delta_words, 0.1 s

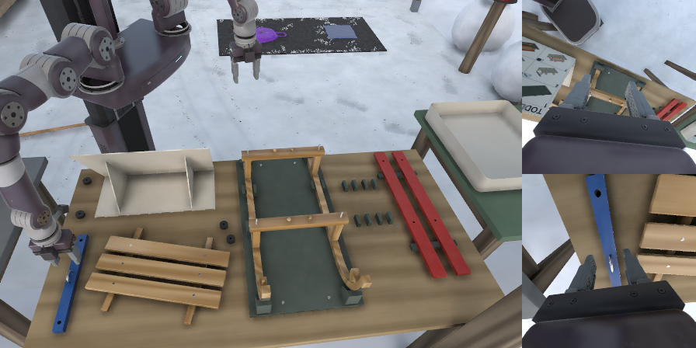R -543 920 477, 0 100 -1, 99 1 12, 50. L -32 642 1036, 1 100 0, 94 -1 35, 64. Base. Camera 994, 2 74 67, 100 -3 0

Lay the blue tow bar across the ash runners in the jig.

R right 1 down 3 away 2 tipaway 0 L left 1 down 2 tipaway 0 B500500500
